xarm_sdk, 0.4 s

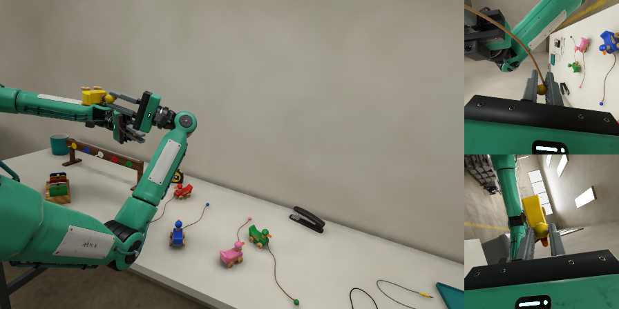R 533 -83 1292, -46 86 24, 14 -20 97, 23. L 644 -96 1157, -21 -97 -12, 16 9 -98, 12. Camera -38 -616 1451, 90 25 -35, 33 -93 17
right.set_servo_cartesian([532.6, -83.0, 1292.4, 76.1, -1.8, -151.3])
right.set_gripper_position(178)
left.set_servo_cartesian([644.4, -95.6, 1157.3, -97.0, 7.8, 166.9])
left.set_gripper_position(96)

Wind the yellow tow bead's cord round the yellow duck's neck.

right.set_servo_cartesian([532.0, -82.8, 1292.9, 76.1, -1.8, -151.3])
right.set_gripper_position(8)
left.set_servo_cartesian([551.9, -92.0, 1106.5, -97.8, -15.9, 170.0])
left.set_gripper_position(0)
